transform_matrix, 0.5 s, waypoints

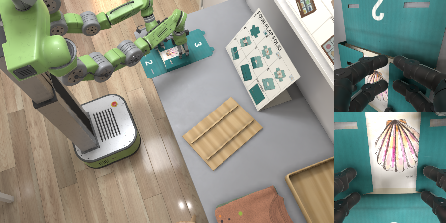R 626 -3 31, 0 -1 -100, 1 100 -1, 84, tips 19 -50 147, 18 50 147, -18 50 147, -18 -50 146. L 521 57 40, 2 -59 -81, -1 81 -59, 6, tips 18 11 146, 18 -11 147, -18 -10 146, -18 11 147. Base. Camera 263 -984 1538, 9 40 -91, 93 -37 -7
right matrix: -1.000 0.010 0.004 0.626 0.010 1.000 -0.011 -0.003 -0.004 -0.011 -1.000 0.031; gripper: 0.084; thumb: 0.019 -0.050 0.147; index: 0.018 0.050 0.147; middle: -0.018 0.050 0.147; ring: -0.018 -0.050 0.146
left matrix: -1.000 -0.014 0.023 0.521 -0.025 0.810 -0.585 0.057 -0.011 -0.586 -0.811 0.040; gripper: 0.006; thumb: 0.018 0.011 0.146; index: 0.018 -0.011 0.147; middle: -0.018 -0.010 0.146; ring: -0.018 0.011 0.147
base: 0.000 0.000 0.000

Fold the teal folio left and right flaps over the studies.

right matrix: -1.000 0.008 0.004 0.626 0.008 1.000 0.006 -0.004 -0.004 0.006 -1.000 0.026; thumb: 0.018 -0.050 0.147; ring: -0.018 -0.049 0.147
left matrix: -1.000 -0.020 0.015 0.500 -0.025 0.811 -0.585 0.059 -0.001 -0.585 -0.811 0.062; gripper: 0.020; thumb: 0.018 0.018 0.146; index: 0.018 -0.018 0.146; middle: -0.018 -0.018 0.146; ring: -0.018 0.024 0.147
